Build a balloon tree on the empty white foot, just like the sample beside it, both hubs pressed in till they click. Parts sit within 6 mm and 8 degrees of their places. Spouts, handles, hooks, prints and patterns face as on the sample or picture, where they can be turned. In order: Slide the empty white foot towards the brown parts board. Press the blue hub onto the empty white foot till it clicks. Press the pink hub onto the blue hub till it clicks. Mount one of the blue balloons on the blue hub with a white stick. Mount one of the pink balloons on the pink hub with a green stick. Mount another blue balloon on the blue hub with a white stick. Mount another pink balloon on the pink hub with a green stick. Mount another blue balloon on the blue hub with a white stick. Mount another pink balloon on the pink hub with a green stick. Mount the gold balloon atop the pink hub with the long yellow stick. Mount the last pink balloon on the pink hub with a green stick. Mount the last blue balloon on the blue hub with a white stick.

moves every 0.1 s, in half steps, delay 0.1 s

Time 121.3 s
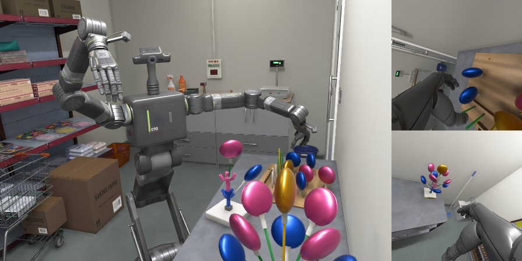C516 R435536484500600501548501412096t515488623i521606624m504606625r487607622l472604602e378542537 L630645645471592525422493437066t515494624i524413625m506413625r490460566l479461560e574583676

L501534552505478484500
L497528530502488492500
L495518512
hold
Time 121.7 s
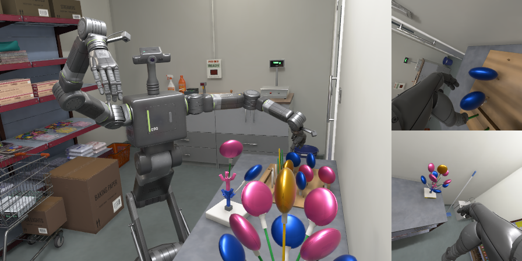C516 R435536484500600501548500412096t515488623i521606624m504606625r487607622l472604602e378542537 L630651652475594524429499429066t515494624i524413625m506413625r490460566l479461560e573584680

hold
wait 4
L496496496
hold
hold
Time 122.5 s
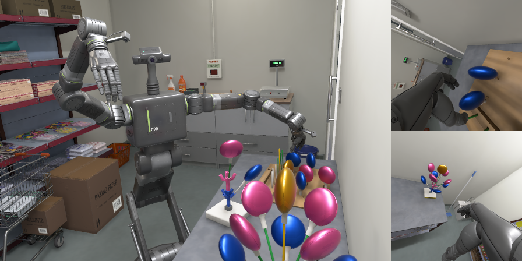C516 R435536484500600501548500412096t515488623i521606624m504606625r487607622l472604602e378542537 L630651652475594524429499430066t515494624i524413625m506413625r490460566l479461560e573584680

hold
L496506502500500498500t500497500i500502500m500502500
L494516504500502498500t500494500i500506500m500505500
L492532506t500494500m500505500
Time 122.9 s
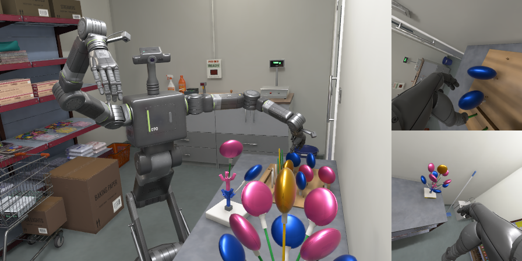C516 R435536484500600501548500412096t515488623i521606624m504606625r487607622l472604602e378542537 L630653652476594524429500430061t515491624i524415625m506415625r490460566l479461560e573584680

L490542506t500495500i500505500m500505500
L490546504t500498500i500501500m500501500
L492540504t500490500i499505500m500505499r500499499l500499499
L494526504t500499500i500501500m500501500r500499500l501500500
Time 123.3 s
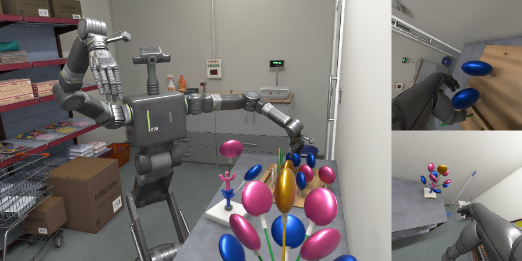C516 R435536484500600501548500412096t515488623i521606624m504606625r487607622l472604602e378542537 L628662653476594525428500430050t515485624i524420625m506419625r490460565l478461559e573586679

L496514502t500490499i500506500m500506499r500500499l500500499
Lt500503500i500499500m500500501r500500501l500500501
Li500499500
Lm500498500
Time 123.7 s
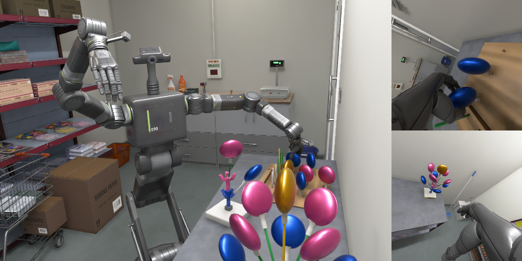C516 R435536484500600501548500412096t515488623i521606624m504606625r487607622l472604602e378542537 L628664653476594525428500430044t515482624i523423625m506422625r490460566l478461559e573587679

hold
hold
Lt501488500i498506500m498507500
hold
Li498506500m498507500
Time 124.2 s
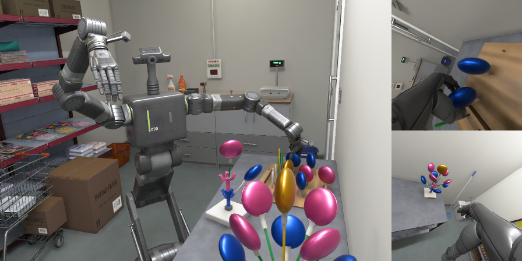C516 R435536484500600501548500412096t515488623i521606624m504606625r487607622l472604602e378542537 L628664653476594525428500430036t516477624i522426625m505426625r490460566l478461560e573587679

Lt501495500i499506500m499505500
Lt501492500i499506500m500507500
Lt501491499i499506500m500507500
Li499507500m501507499
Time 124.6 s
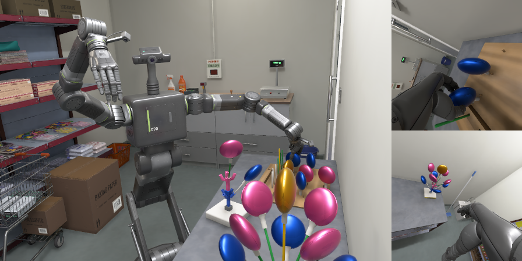C516 R435536484500600501548500412096t515488623i521606624m504606625r487607622l472604602e378542537 L628664653476594525428500430032t516476625i521428626m504430626r490460566l478461560e573587679

Li500508499m501508498
Li500510498m501508497
Li501508498m501506497
hold
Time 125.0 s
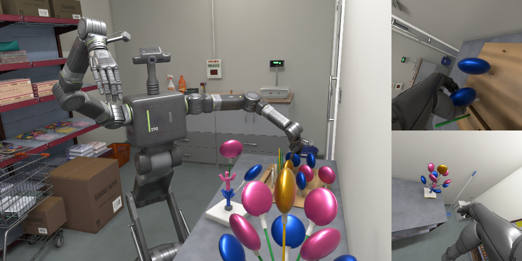C516 R435536484500600501548500412096t515488623i521606624m504606625r487607622l472604602e378542537 L628664653476594525428500430030t517478625i521432626m505433625r490460566l478461560e573587679

hold
L498484500
L496468498500504500500
L493454484496516502500
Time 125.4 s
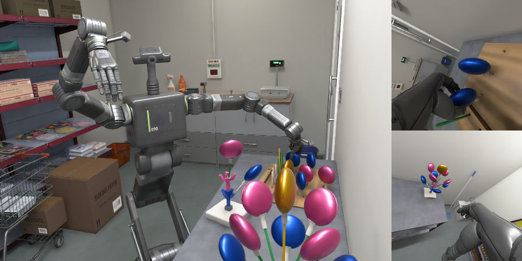C516 R435536484500600501548501412096t515488623i521606624m504606625r487607622l472604602e378542537 L628661653476594525428500431030t517478626i522432626m505433625r490460566l478461560e573586680

L490448466492530504500
L491440444490544506500
L495432430488552507500
L498426418488556505500
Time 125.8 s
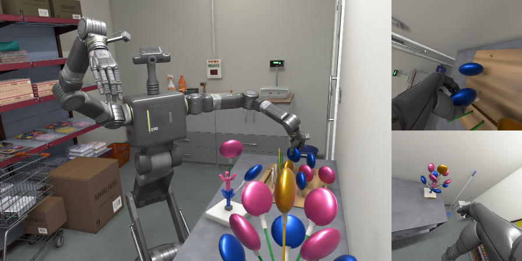C516 R435536484500600501548500412096t515488623i521606624m504606625r487607622l472604602e378542537 L627651644479594525413493452030t517478625i522432626m505433625r490460566l478461560e572584684

L498424412490558502500
L490426408494558500500
Re500502500 L479430405496558498500e505482484
L463442402500558494500
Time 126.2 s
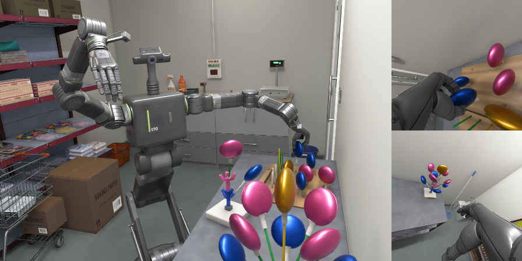C516 R435536484500600500548500412096t515488623i521606624m504606625r487607622l472604602e378542537 L626637626488596527401491490030t517478625i522432626m505433625r490460566l478461560e573581682

L449454404502556492500
L432470409504552490500
L416480416506544492500
L402490429506528494500
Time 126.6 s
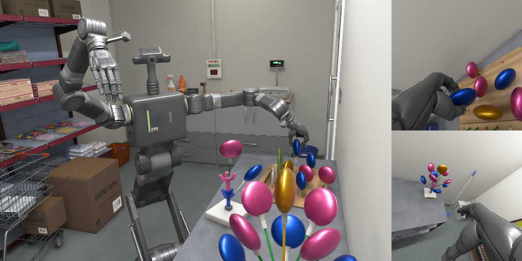C516 R435536484500600501548501412096t515488623i521606624m504606625r487607622l472604602e378543537 L618630610503595530402496521030t517478625i522432626m505433625r490460566l478461560e574580679

L395496437506514498500
L394502451e508492450
L396504461504500500500e507492448
L409504474e504492454
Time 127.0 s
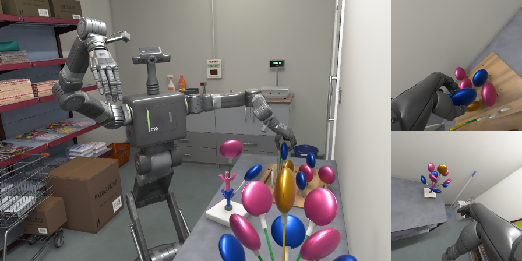C516 R435536484500600501548501412096t515488623i521606624m504606625r487607622l472604602e378542537 L598630598508594533405497530030t517478625i522432626m505433625r490460566l478461560e575579670

L425506482504498500500
L451508490
L472514495
L490512500
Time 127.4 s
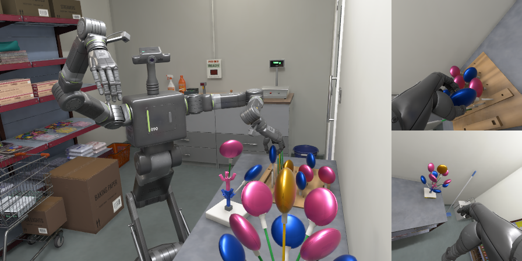C516 R435536484500600501548501412096t515488623i521606624m504606625r487607622l472604602e378542537 L585632595508593535404497529030t517478625i522432626m505433625r490460566l478461560e576579662

L496504502
hold
hold
hold
hold
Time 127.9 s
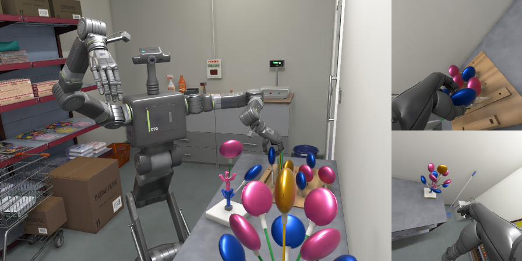C516 R435536484500600501548501412096t515488623i521606624m504606625r487607622l472604602e378542537 L585633595508593535404497529030t517478625i522432626m505433625r490460566l478461560e576579662

hold
L500498502
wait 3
L498502500
L498504498
L498504498
L500504498
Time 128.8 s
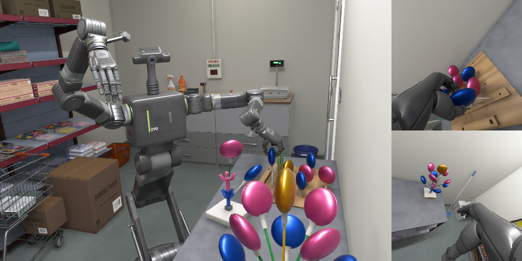C516 R435536484500600501548501412096t515488623i521606624m504606625r487607622l472604602e378542537 L585634594508593535404497529030t517478625i522432626m505433625r490460566l478461560e576579661

L500504500
L500504502
L498506502
L498508502
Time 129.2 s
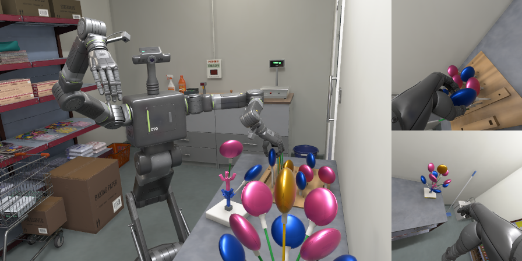C516 R435536484500600501548501412096t515488623i521606624m504606625r487607622l472604602e378542537 L585636594508593535404497529030t517478625i522432626m505433625r490460566l478461560e576580661

L500506498498500502500
L500504496496500504500
L500506498
L500510500
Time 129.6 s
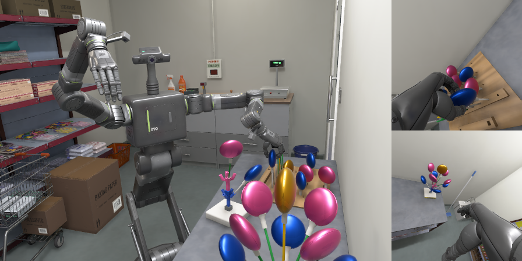C516 R435536484500600501548500412096t515488623i521606624m504606625r487607622l472604602e378542537 L585637593506594533405496529029t517478625i522433626m505434625r490460566l478461560e576580661

L498514500504500498500
L498520498508500498500
L498520498508500498500
L498518500
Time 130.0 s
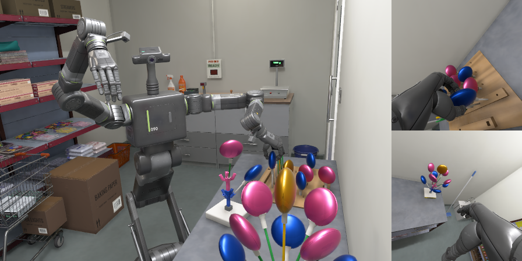C516 R435536484500600501548500412096t515488623i521606624m504606625r487607622l472604602e378543537 L585639593507593537404496529029t516478625i522433626m505434624r490460566l478461560e576581659

L498512502
hold
hold
L498490504
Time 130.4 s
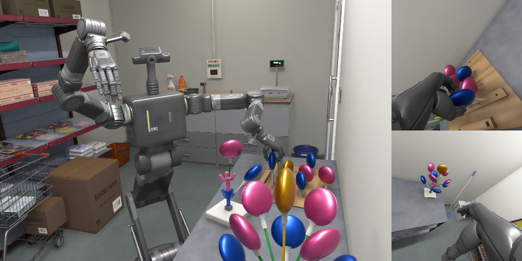C516 R435536484500600501548500412096t515488623i521606624m504606625r487607622l472604602e378543537 L585640593507593537404496529030t516478625i522433625m505433624r490460566l478461560e576581658

L498472502
L492450500502504502500
L478436501504512506500
Re502500500 L454438504513526511500e498472500
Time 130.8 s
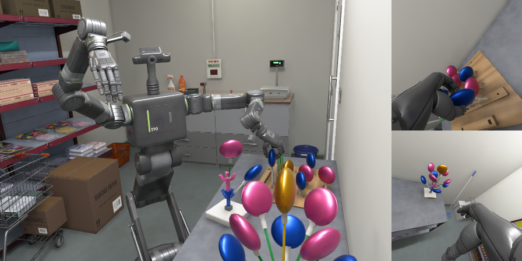C516 R435537484500600501548501412096t515488623i521606624m504606625r487607622l472604602e378542537 L583633593507592538405494532030t517478625i522433626m505433625r490460566l478461560e576579659

L430446503519538515500
L408456498521546517500
L393460491519546517500
L385466482519546517500e493466448
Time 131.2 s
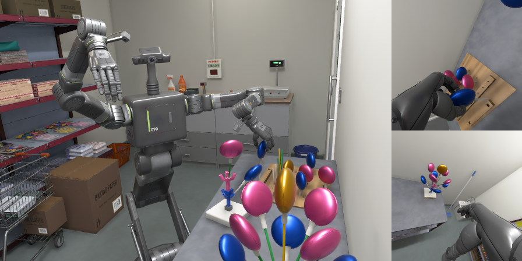C516 R435536484500600501548500412096t515488623i521606624m504606625r487607622l472604602e378543537 L567624593509588547419479555030t517478625i522433626m505433625r490460566l478461560e575575656

L381468474517544515500e485444431
L382472468515544513500e474424423
L384476462515542513500e468428417
L388480455513542511500e464448412
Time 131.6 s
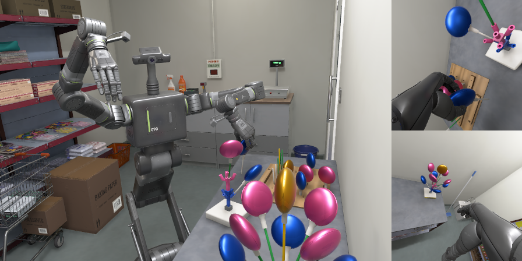C516 R435536484500600501548501412096t515488623i521606624m504606625r487607622l472604602e378543537 L545619586517584552441466573030t517478625i522433626m505433625r490460566l478461560e571562641

L389482449513542511500e459470404
L395482441512542509500e455478404
L399484435512544509500e447484402
L404484429512546507500e439490403
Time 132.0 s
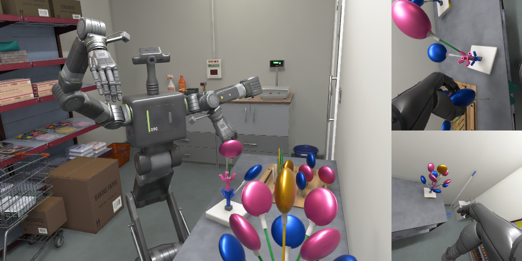C516 R435537483500600501548501412096t515488623i521606624m504606625r487607622l472604602e378543537 L525615575527580554466456583030t517478625i522433626m505433625r490460566l478461560e562557622

L408484422512546507500e436494409
L418486416512548507500e432496415
L426488409512550505500
L437492405512554505500
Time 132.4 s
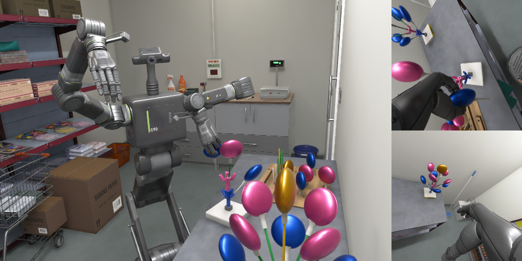C516 R434536483500600501548500412096t515488623i521606624m504606625r487607622l472604602e378542537 L509613558541577550496447585030t517478625i522433626m505433625r490460566l478461560e549556605

L447496402514556505500
L461498402514556503500
L469504403512556503500
L482508411510556504500
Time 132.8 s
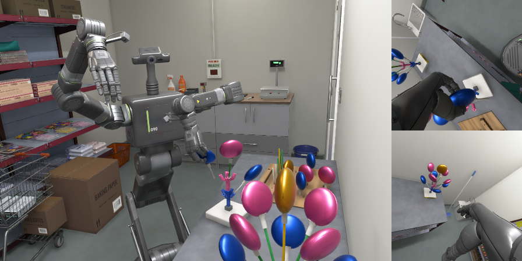C516 R434537483500600501548501412096t515488623i521606624m504606625r487607622l472604602e378543537 L500612538555573539528439574030t517478625i522433626m505433625r490460566l478461560e535560592

L490514418510552502500
L501522428508538500500
L503530442506524500500
L508530468
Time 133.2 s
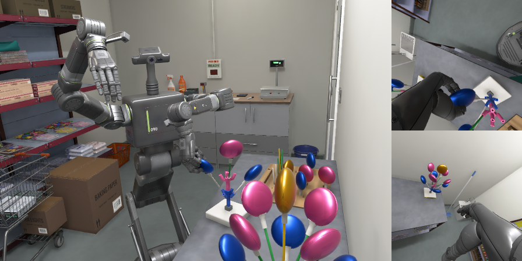C516 R434537483500600501548500412096t515488623i521606624m504606625r487607622l472604602e378542537 L499617522564572528547435560030t517478625i522433626m505433625r490460566l478461560e525566586

L510524492500504500500
L510514504
hold
hold
